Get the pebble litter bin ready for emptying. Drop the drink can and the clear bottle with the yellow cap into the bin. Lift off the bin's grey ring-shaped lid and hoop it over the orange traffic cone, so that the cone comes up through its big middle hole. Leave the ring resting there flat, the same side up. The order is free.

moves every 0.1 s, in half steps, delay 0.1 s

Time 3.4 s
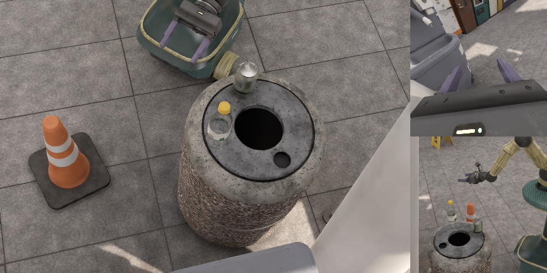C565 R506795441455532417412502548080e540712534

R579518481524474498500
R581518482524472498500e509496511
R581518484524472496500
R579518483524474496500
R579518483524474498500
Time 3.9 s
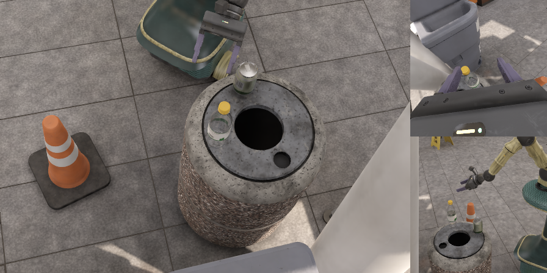C565 R527800436478552418403496524080e542711537

R581520484524472498500
R581518486524472496500
R579518485524472496500
R581518486524474498500
R579518485524474498500
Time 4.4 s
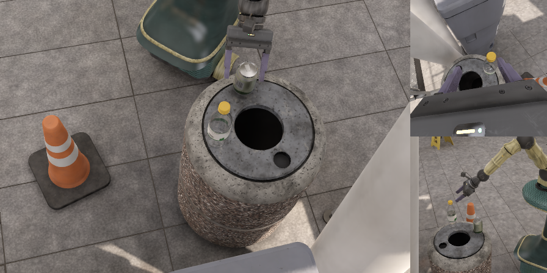C565 R549805432499570429400496498080e548715535

R577516487522474498500
R567514491520476497500
R553510494516482497500
R538506497512488499500e499514484
R522504500506492498500e495506490
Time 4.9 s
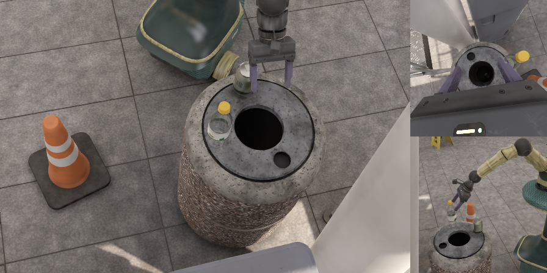C565 R565809430512581443402499479080e552722530

R512500499502496498500e498502496
R506500500
R504498502
R502498502500500500492
R488500497
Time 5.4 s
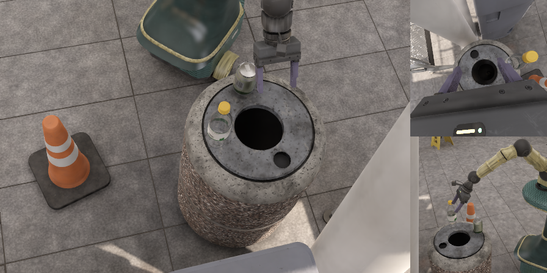C565 R568809430514582444403500476072e552722530

R470502496500502500500
R452502499500504500500
R436502500500504500500
R422506501500506500500
R412506500500508500500
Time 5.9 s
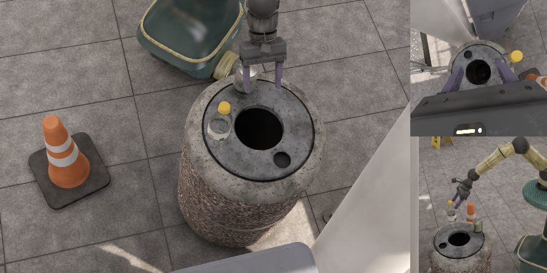C565 R553810429511582444402500480072e544719527

R416506500500506500500
R426506501500504500500
R442504502500504500500
R458502501500504500500
R476500500
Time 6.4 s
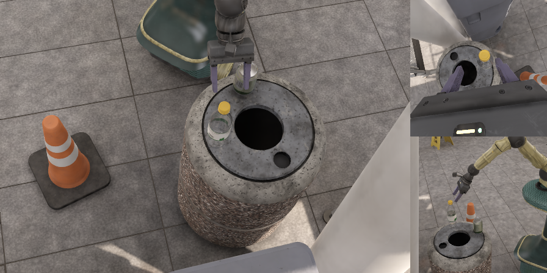C565 R535811429509582443401500485072e532716525

hold
hold
hold
R500500500
hold
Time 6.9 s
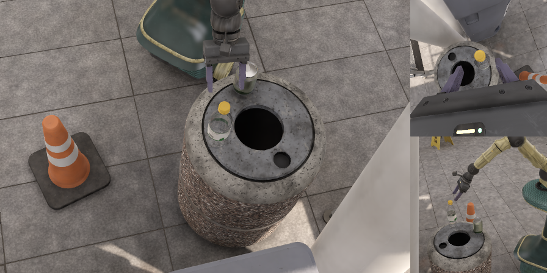C565 R534811429509582443401500485072e531716525

R500508496
R499520486
R500534476
R500540472
R502542472
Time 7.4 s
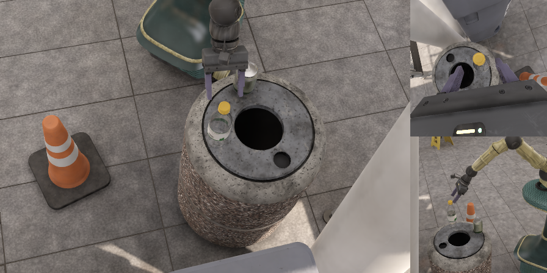C565 R534818425509582444401500485072e531722519

R502538474
R504534476
R503528480
R503518488
hold
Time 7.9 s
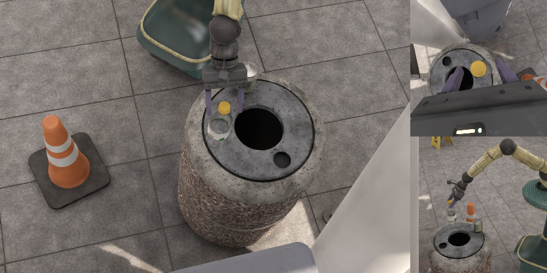C565 R535826419509582444401500485072e531729513

R500500500
R500498500500500500460
R500500500500500500460
R500500500500500500465
hold
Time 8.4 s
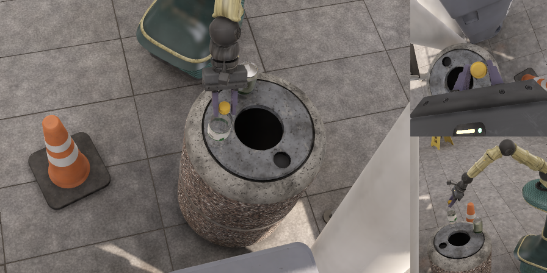C565 R535827419509582443401500485031e531730513

hold
hold
hold
R500498500500500500490
hold
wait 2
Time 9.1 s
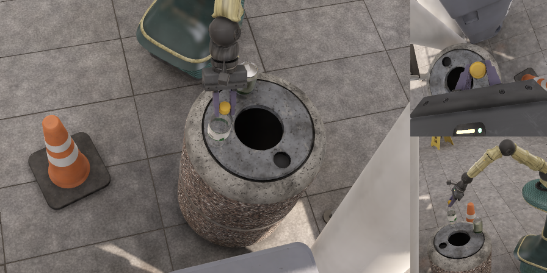C565 R535826419509582443401500485031e531730513

hold
R504482502
R514464507500498500500
R543466517498494500500
R572480527498492500500
R590490532498490502500
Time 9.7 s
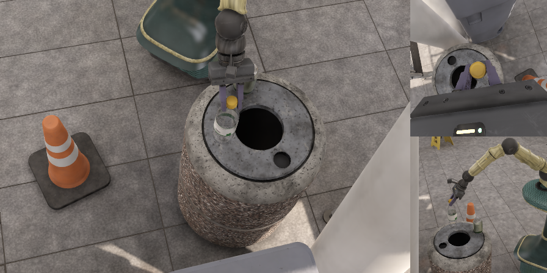C565 R544821422511582443402500481031e536726518

R596494535498488502500
R596502533496488502500
R588514530496488500500
R561544518494492500500
R528576502492496501500
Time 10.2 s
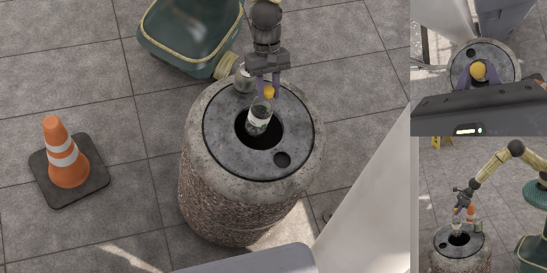C565 R567824430516579441404498471031e546726521

R509596493492498501500e460554439
R501598490492500501500
R501590490490500501500
R499584490492500501500
R497574490494500500500
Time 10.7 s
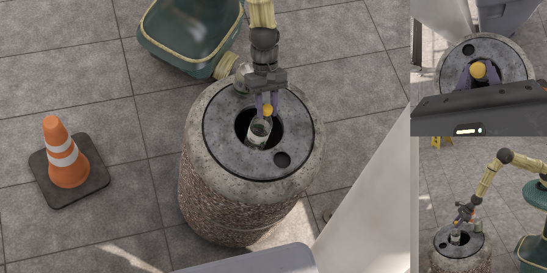C565 R568849427514575435404494471031e537743506

R497564490496498500500
R497552490
R499540492498500500500
R498522496
hold
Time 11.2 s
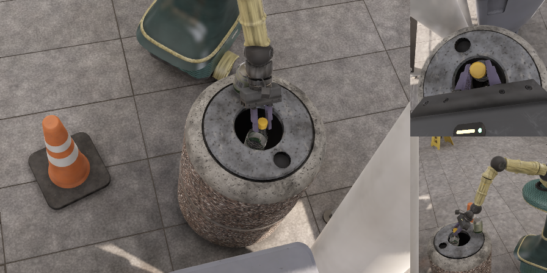C565 R567862424515573434405493471031e534755500

hold
hold
hold
R500498500500500500535
hold
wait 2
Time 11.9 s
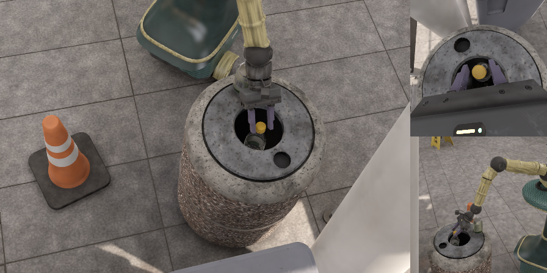C565 R567862425515573434405493471065e534755500

hold
hold
hold
R500498504
R502500502
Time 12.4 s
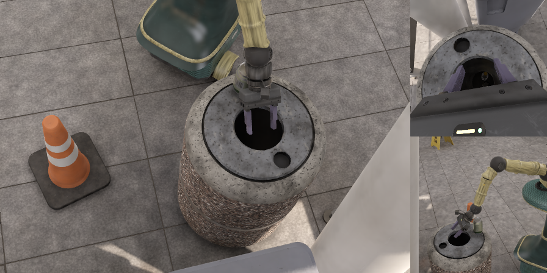C565 R567862425515573434404493471066e534755500

hold
hold
hold
hold
hold
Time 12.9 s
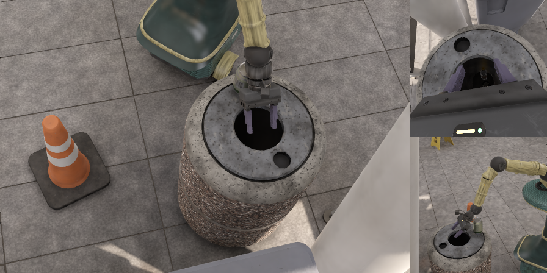C565 R567862425515573434405493471066e534755500

R500478504502500500500
R497454510506500500500
R495428522510498501500
R490418533512496501534
R484420551514496501500
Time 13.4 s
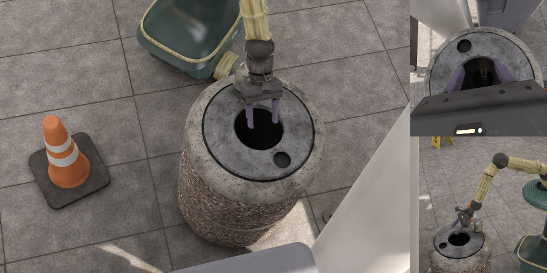C565 R566851428515577438405494470066e535741507

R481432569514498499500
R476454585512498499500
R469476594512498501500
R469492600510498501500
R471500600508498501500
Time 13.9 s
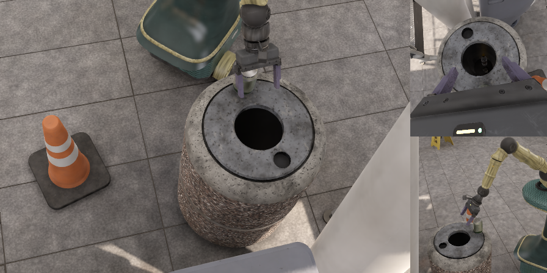C565 R560838449517583447406498467100e527723517

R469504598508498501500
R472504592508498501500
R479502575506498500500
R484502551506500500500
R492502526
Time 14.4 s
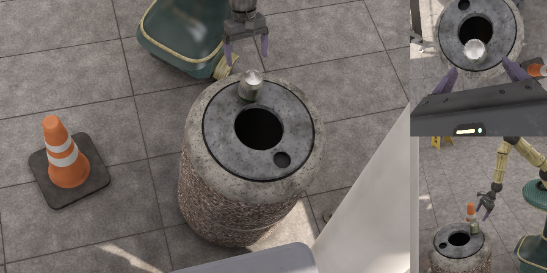C565 R553839472517586452406500465100e518717521

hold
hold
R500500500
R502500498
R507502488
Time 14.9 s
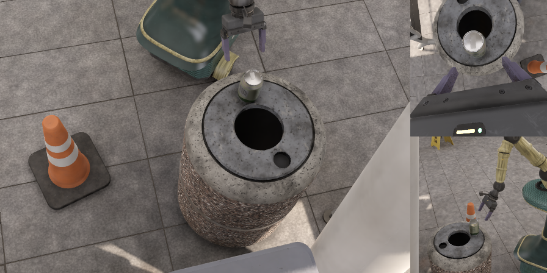C565 R552839474517587453406500466100e518717521

R516506475
R523516459
R524530447
R520548449
R515562459500500500490
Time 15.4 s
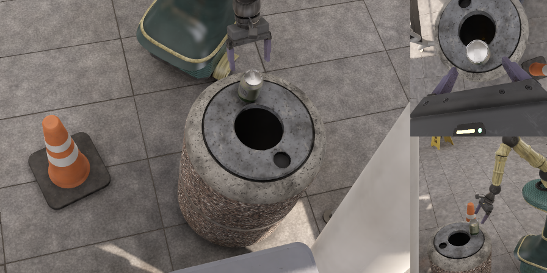C565 R558844465517587453406500466100e524725515

R510558469
R510546477
R509532483
R507524486
R505514492
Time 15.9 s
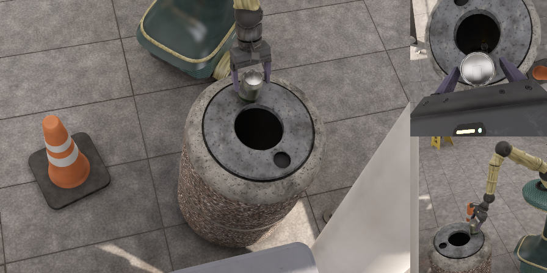C565 R560857457517587453406500466090e525736507

hold
hold
R500498502500500500469
hold
hold
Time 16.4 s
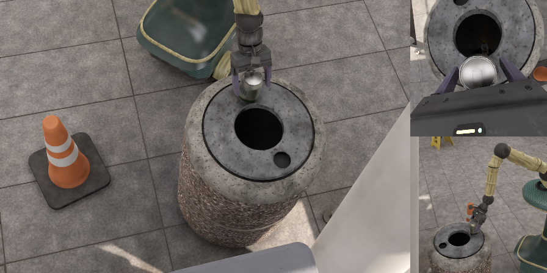C565 R560858457517587453406500466078e525737507

hold
hold
hold
R502500500498498500494
hold
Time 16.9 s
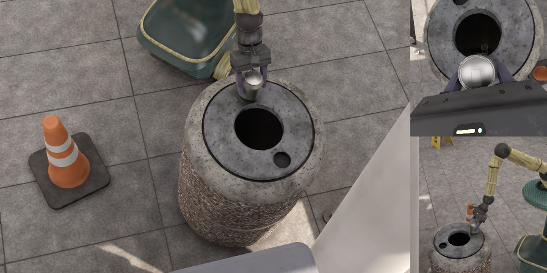C565 R560858457517587453406500466064e525737507

R502490498
R503472492
R514466473
R528480444502502500500
R540494421
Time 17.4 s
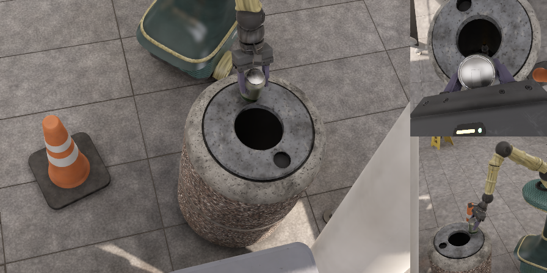C565 R563853450517587453406500466064e531735509

R546498411
R546502417498500500500
R543512429
R535530452
R528546478
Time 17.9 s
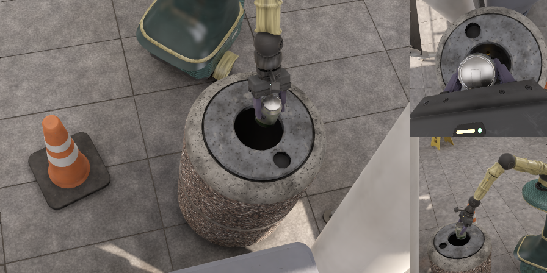C565 R576856431517587454406500465064e554749511

R519554491
R512548495
R508532499
hold
hold
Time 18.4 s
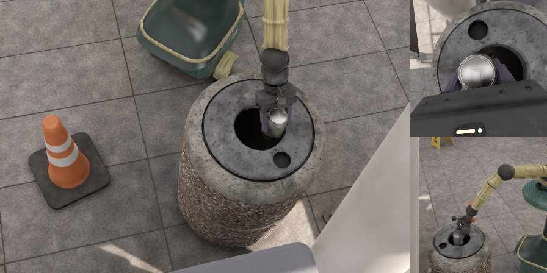C565 R579866429517587453406500466064e556758508

hold
hold
hold
R504500502
hold
R504498502
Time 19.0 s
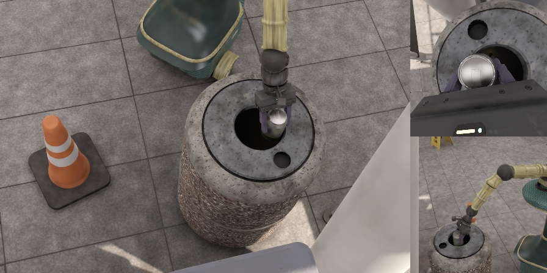C565 R579866430517587453406500466064e556758508

hold
hold
R500500500
R500500500500500500540
R502500502500500500540
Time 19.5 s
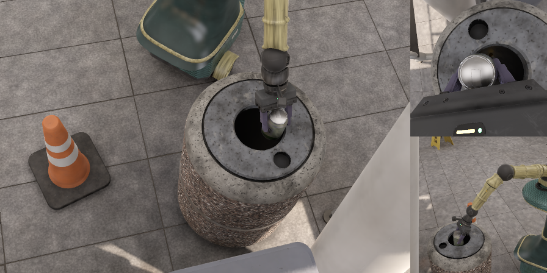C565 R579866430517587453406500466064e556758508

R502500500500500500540
R500500500500500500524
hold
hold
hold
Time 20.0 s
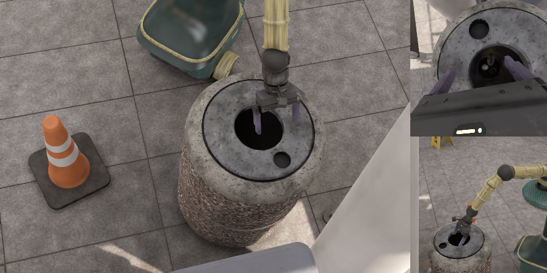C565 R579866430517587453406500466110e556758508

R498498500
hold
R498500500
hold
R502498504500502500500
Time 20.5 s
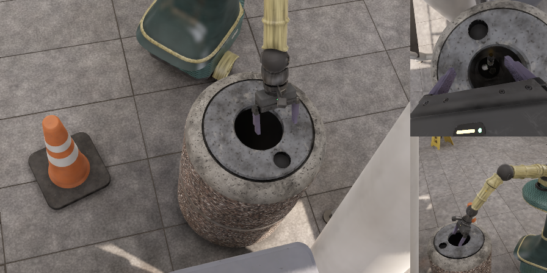C565 R579866430517587453406500466110e556758508

R492498505502508498500
R479498509508514499500
R471498516512522499500
R468498522514528497500e527496518
R466500524514532497500e523498516
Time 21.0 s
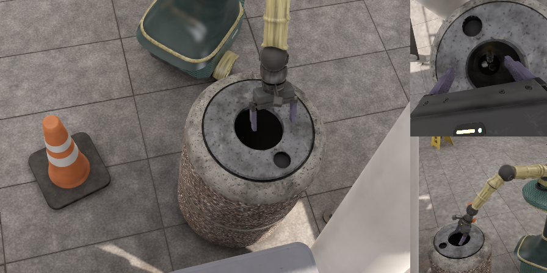C565 R575866433512589457402503478110e561757511

R464500524516532497500
R466498526516532497500
R466498526516532497500
R468500526516532497500
R468502526516532497500
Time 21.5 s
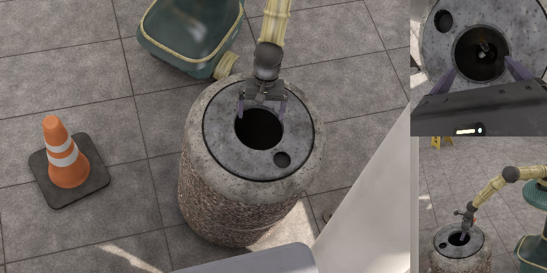C565 R565866439504595468401508510110e565757515

R468502528516532497500
R466502526516532497500
R468504524516530497500
R470502526516530497500
R470502528516532497500
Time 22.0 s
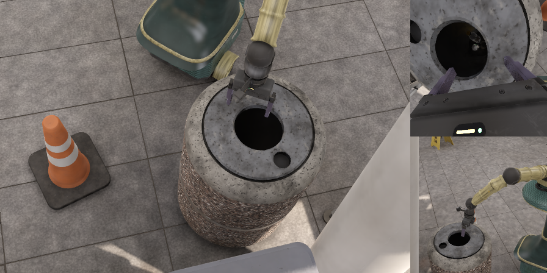C565 R556867446500598483408507540110e566758515

R466504526516532497500
R466504524516530497500
R468504524514530497500
R477504520512524499500
R483502515508518499500
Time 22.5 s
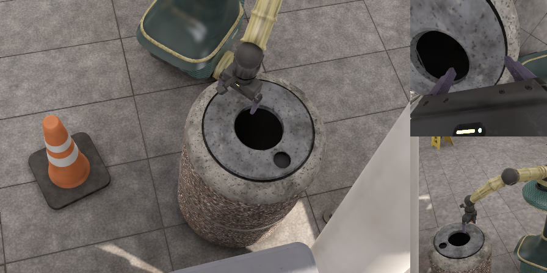C565 R548868453500600497424502565110e564760513

R491500507
R500498506502502500500
R500498500
R496500498
R494502498
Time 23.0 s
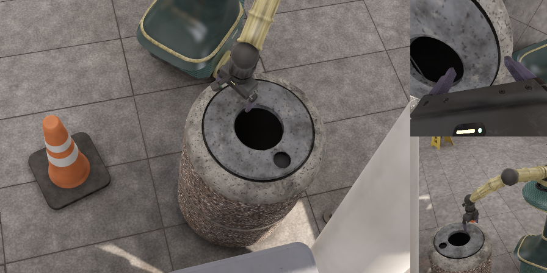C565 R547868454500600500428500569110e564760513

R496514500
R498528498
R498534500
R498532500
R500526500
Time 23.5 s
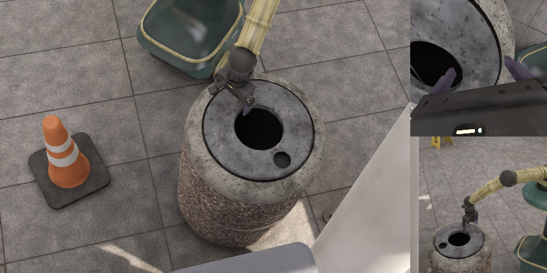C565 R546874454500600500428500569110e563765510

R502522500
R502512502
R500504504
R500504504498500498460
R498504504498500498460
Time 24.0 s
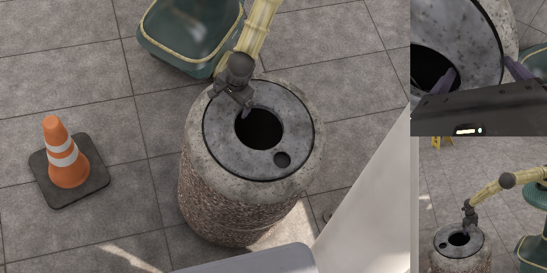C565 R546877454500600500428500569109e563767510

R502504500498500498460
R504504498500500500490
R504504498500498500490
R506504498498498500490
hold
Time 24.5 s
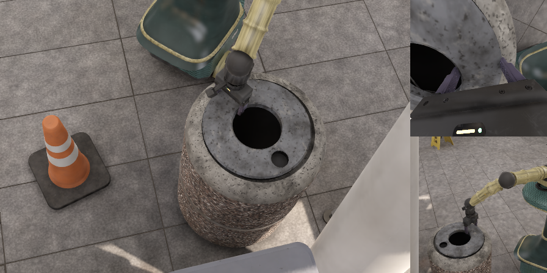C565 R545877454500600500428500569087e563767510

hold
hold
hold
R504490498502498502500
R502476500506498506500
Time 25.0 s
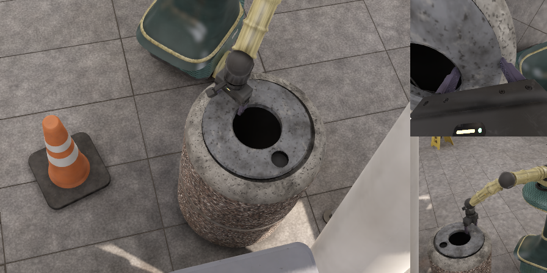C565 R545877454500600500428500570087e563767510

R498464504507498509500
R489462511509498509500
R474472522508498507500
R464484532
R457488539
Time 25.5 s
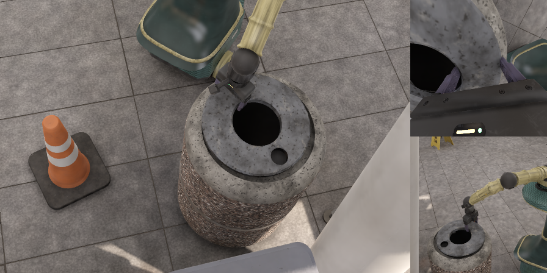C565 R541871459492599507428489569087e566764512

R457492539
R459494539494500496500
R459504541494500494500
R457504543494500494500
R457508543496500494500
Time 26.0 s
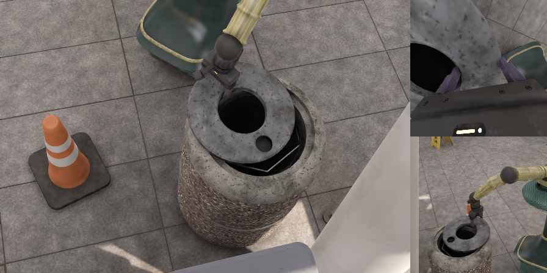C565 R531871468495600504428493569087e560755512

R461506539496500494500e451470485
R463504540496502496500e447470484
R467504536496502496500e455478487
R474506526e459484487
R485502515e474492492
